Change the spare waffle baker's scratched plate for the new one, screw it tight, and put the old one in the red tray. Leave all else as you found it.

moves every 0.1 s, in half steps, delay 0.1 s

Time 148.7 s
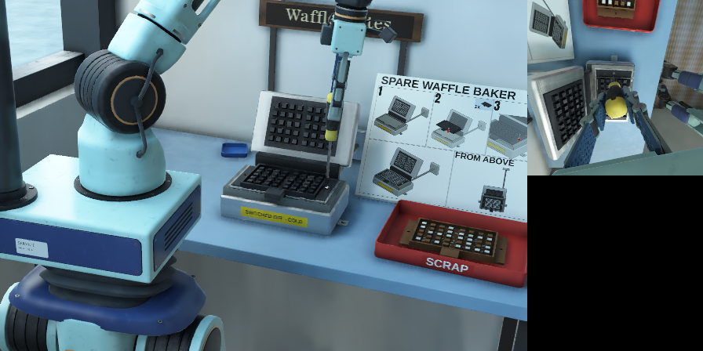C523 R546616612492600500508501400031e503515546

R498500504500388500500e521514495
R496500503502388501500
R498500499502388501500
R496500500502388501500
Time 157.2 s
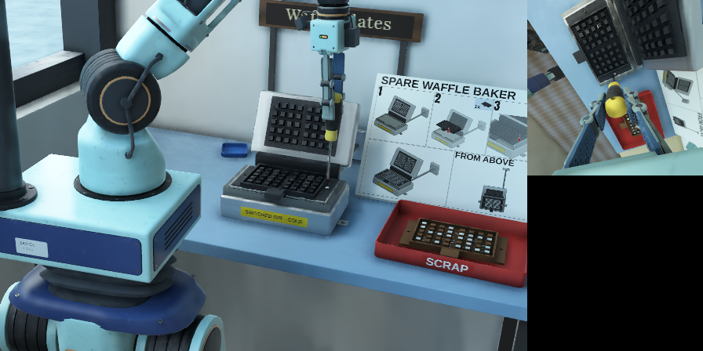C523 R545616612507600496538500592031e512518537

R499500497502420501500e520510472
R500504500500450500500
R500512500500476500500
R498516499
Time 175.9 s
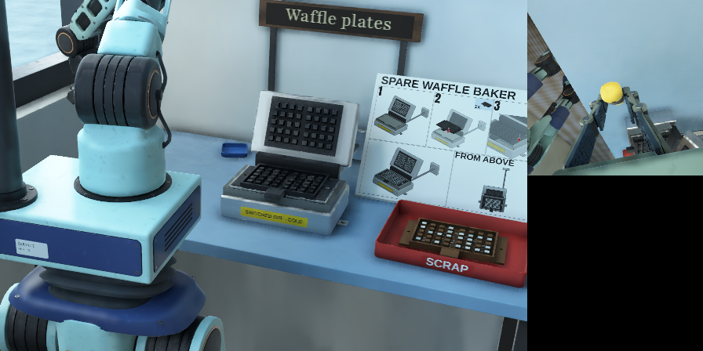C523 R433657629537592490526500597032e458536588

R474564506
R484552505e491536516
R489542503e498530512
R493532501
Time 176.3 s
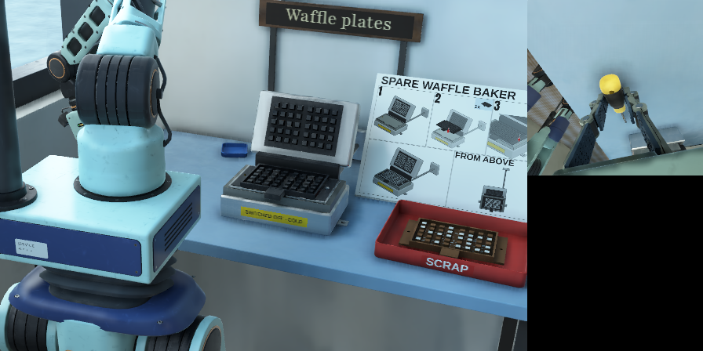C523 R428670631537592490526500597032e452547594

R496518500
hold
hold
R499500502501500503516
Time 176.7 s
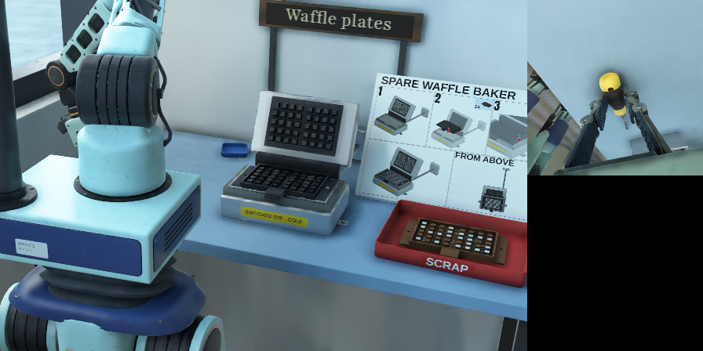C523 R427673631537592490526500597031e451550595

hold
hold
hold
R500500500
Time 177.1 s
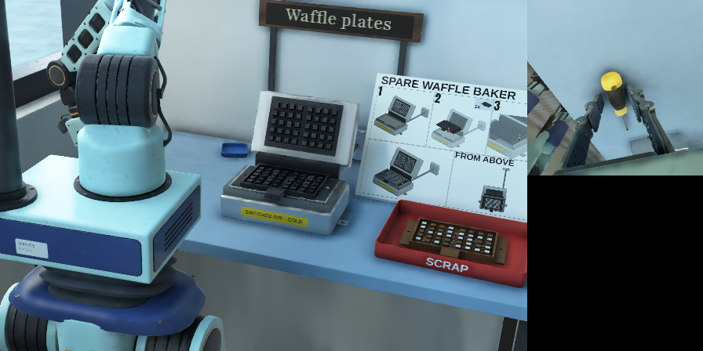C523 R427673631536593491526500597048e452550595

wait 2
R495482502500500500522
R487462502
R482436504501500507500
R484420505504500514500
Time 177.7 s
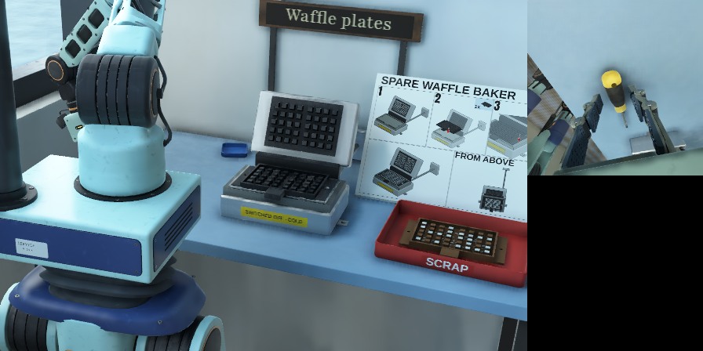C523 R426669631536593491526500597058e452548594

R491410504505500521500e554432463
R496412500504500525500e566436458
R499430502505500521500
R500454500503500515500
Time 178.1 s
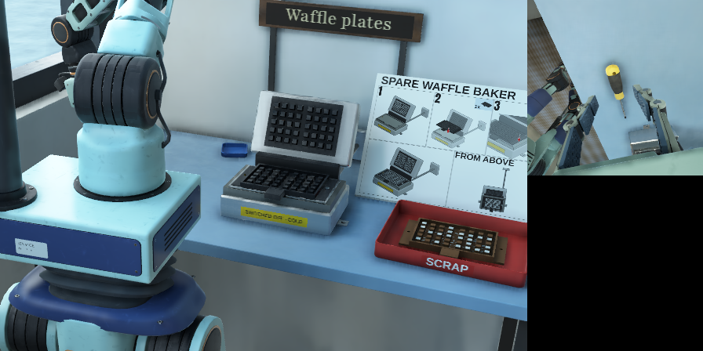C523 R423650632522597495525500597070e462533586

R497478501
hold
hold
hold
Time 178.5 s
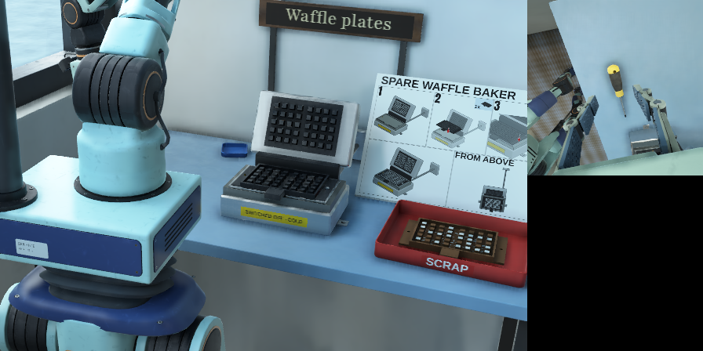C523 R423644632515599496525500597070e466529582

hold
hold
hold
hold
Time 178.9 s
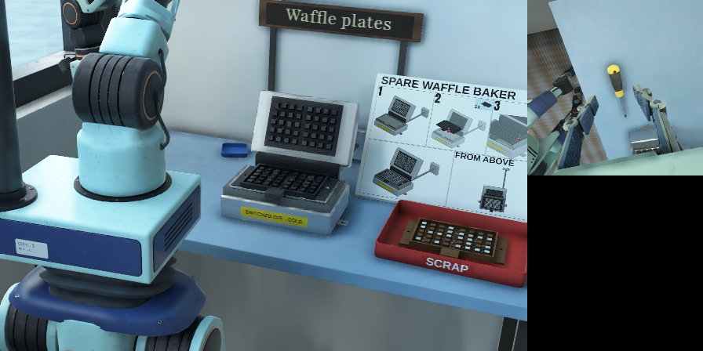C523 R423644632515599496525500597070e466529582

hold
hold
hold
hold
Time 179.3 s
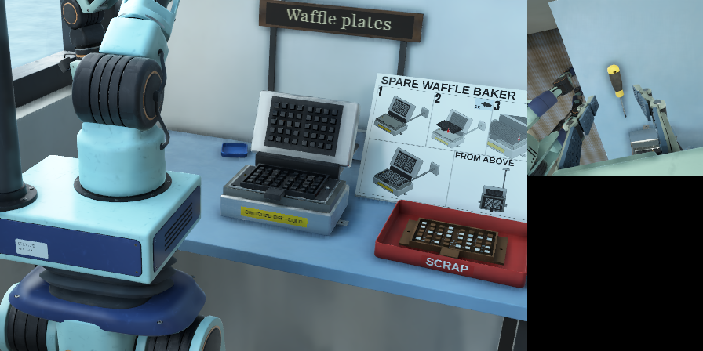C523 R423644632515599496525500597070e466529582

done
